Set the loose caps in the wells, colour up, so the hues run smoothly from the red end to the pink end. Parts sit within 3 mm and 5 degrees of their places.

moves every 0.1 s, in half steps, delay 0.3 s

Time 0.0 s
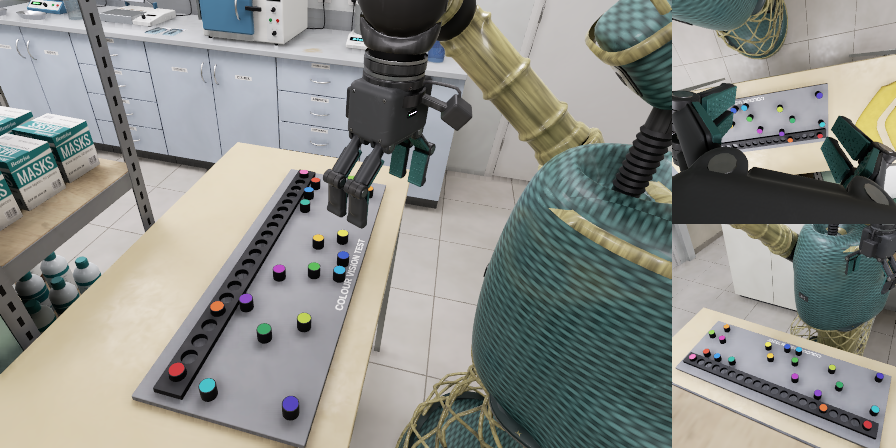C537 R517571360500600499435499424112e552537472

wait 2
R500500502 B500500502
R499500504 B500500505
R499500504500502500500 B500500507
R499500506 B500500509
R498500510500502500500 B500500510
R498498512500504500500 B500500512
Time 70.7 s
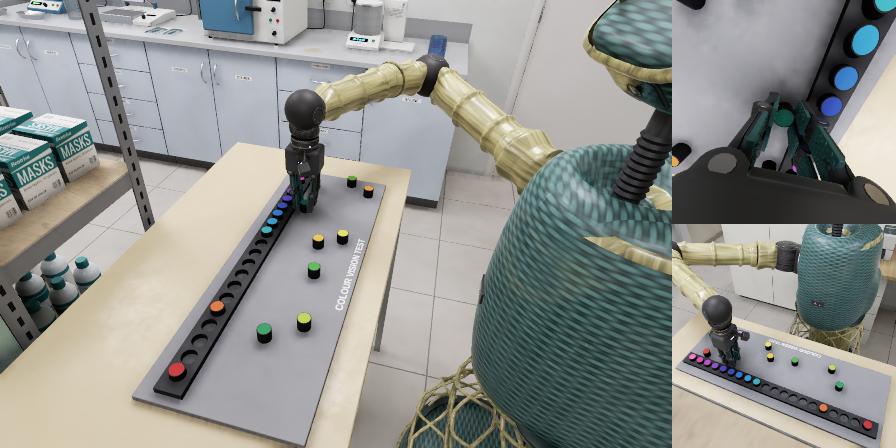C537 R487647467500600500403500524022e569594554

R481454462e462478475
R463468436e436476460
R451484416e418478446
R445496404e410482436
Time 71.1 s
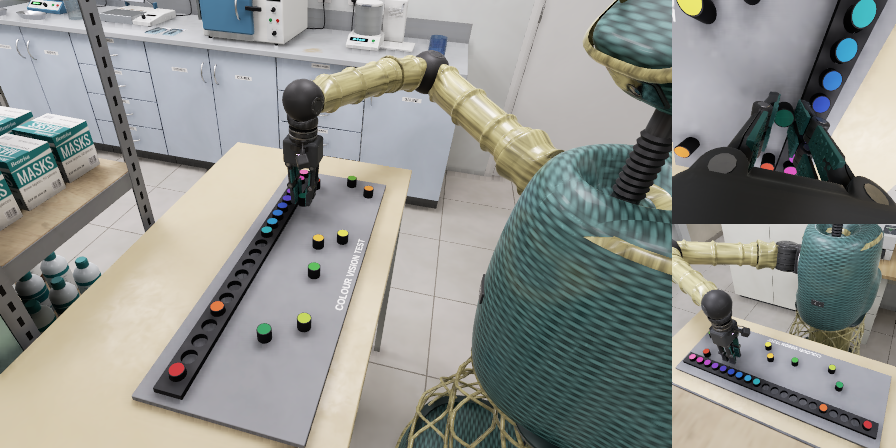C537 R485640464500600500403500524022e567591553

R446500407e415484433
R451500414e424488437
R457504425500500502500e435496443
R466514441e451502456
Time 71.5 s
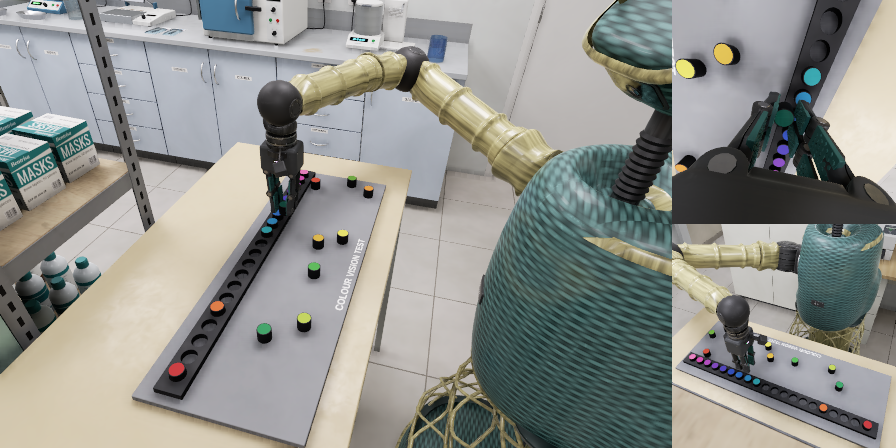C537 R475636446501600500403501524022e551586542

R475524457e463506467
R486526477e479514484
R496522491
R500512498
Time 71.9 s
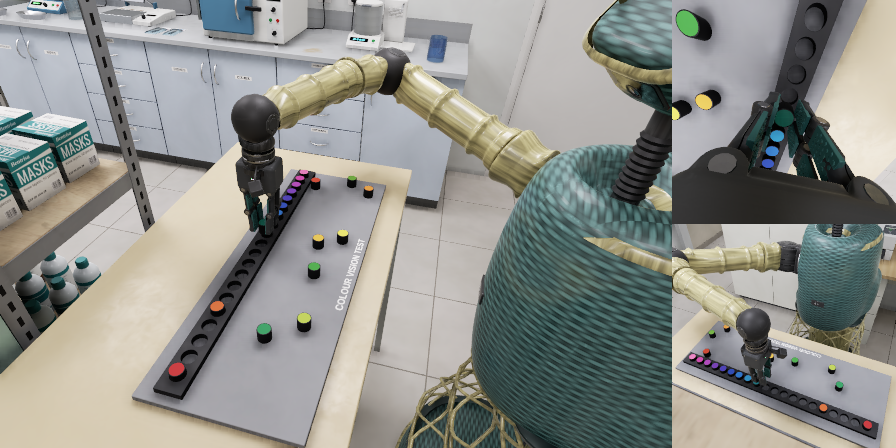C537 R466638431501600500403500524022e537585529

hold
hold
R500506500
R500514500
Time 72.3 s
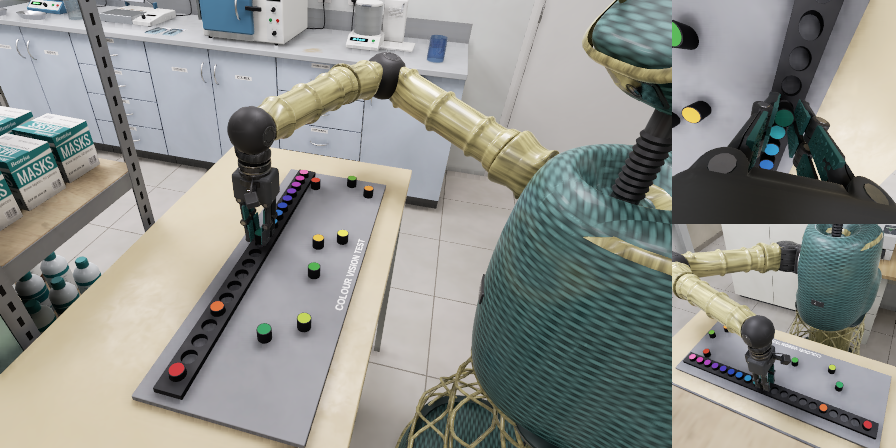C537 R465642429500600500403500524022e534587527

R500520500
R500520500
R500514500
hold
hold
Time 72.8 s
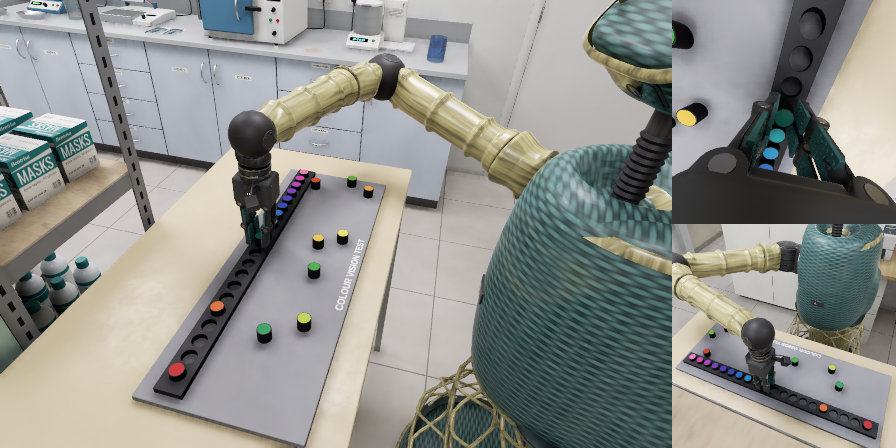C537 R465645429500600500403500524022e534588527

R500500500502500500513
hold
hold
hold
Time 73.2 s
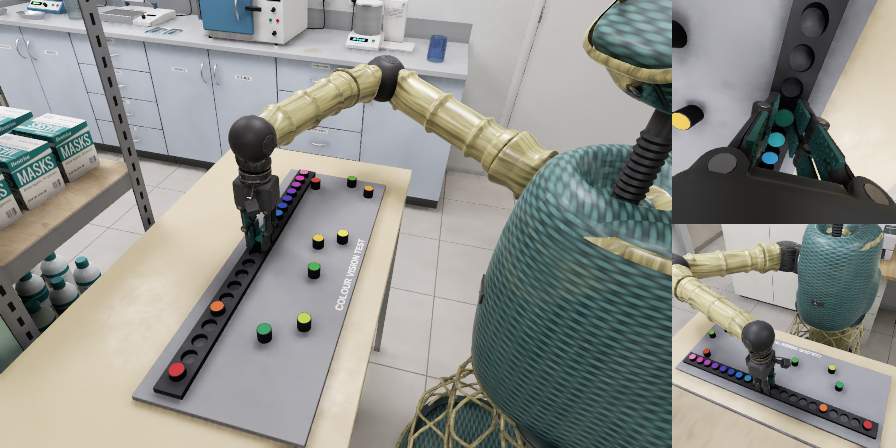C537 R465647429500600500403500524022e534589527

R500496498
R500486498
R501474496
R503466482
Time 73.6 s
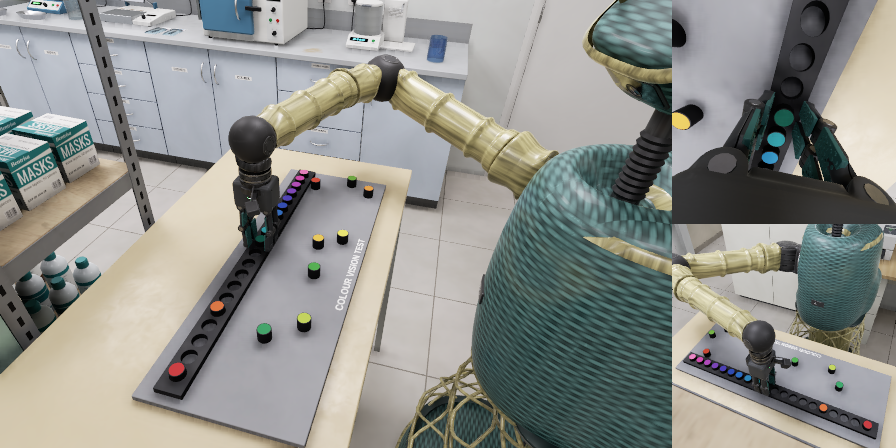C537 R465647429500600501403500524035e534589527

R507464461
R510474435
R514488413e459486448
R516500401e452494440
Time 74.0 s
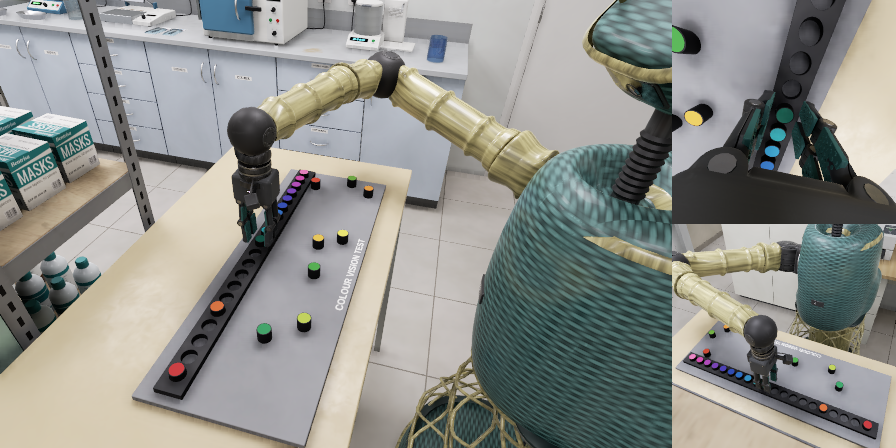C537 R465642428500600500403500524035e533586526

R517502397
R519502398
R519500398
R516502401
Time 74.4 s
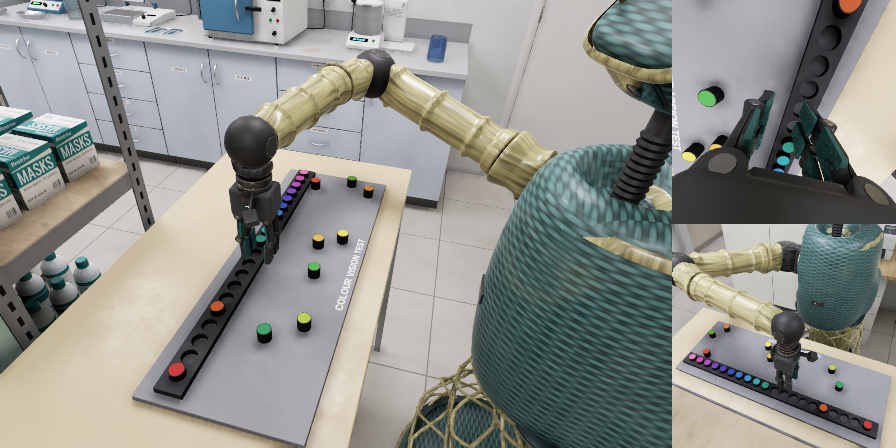C537 R469639408500600501403500524035e525582515

R516500405e461496428
R516500413
R514502425
R511502441
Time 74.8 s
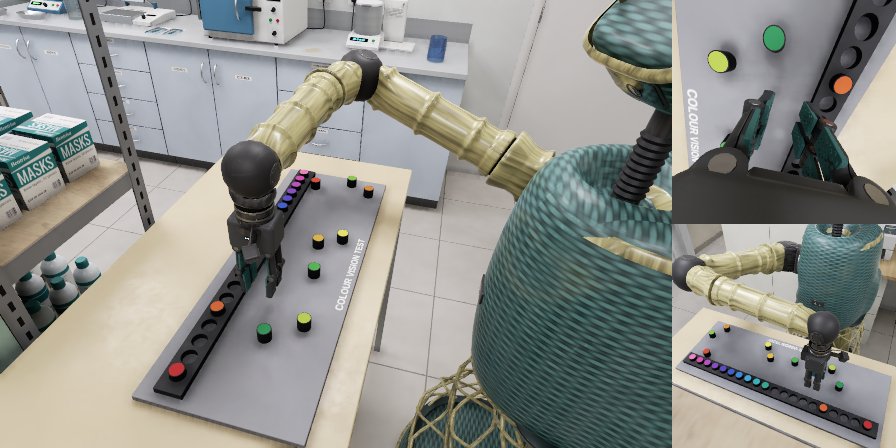C537 R472639387500600501403500524035e516579500

R509504453
R504508468
R503510482
R501508494
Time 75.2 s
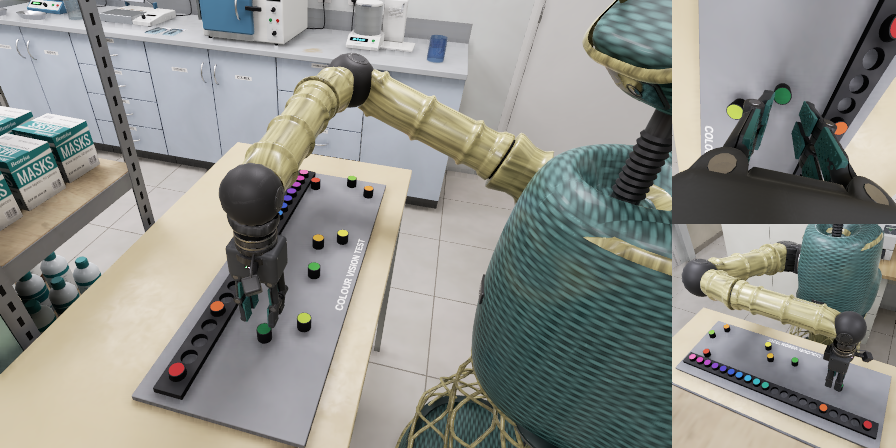C537 R475639371500600501403500524035e510578487

R500502498
hold
hold
R500512500
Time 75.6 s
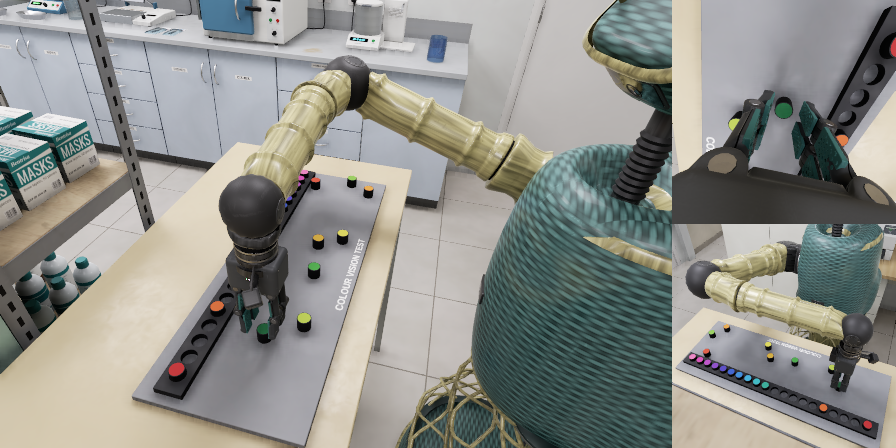C537 R476641368500600500403500524035e508578483

R500526500
R500528500
R500522500500500500464
hold
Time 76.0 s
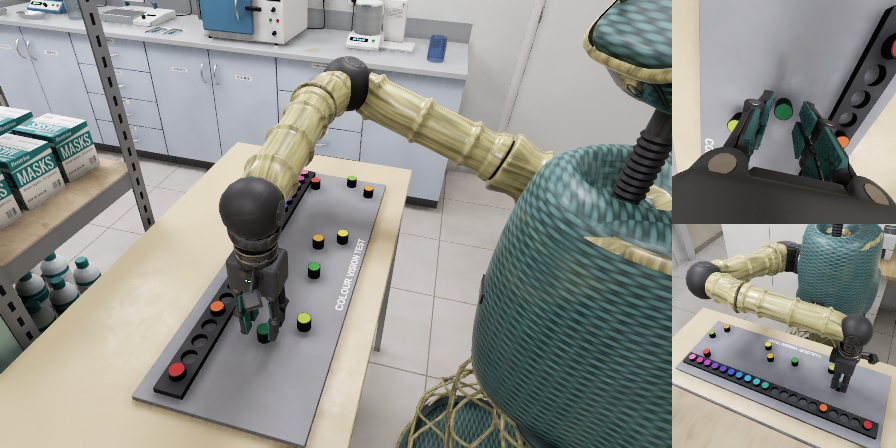C537 R476642368500600500403500524035e508579483

hold
hold
R502498500
hold
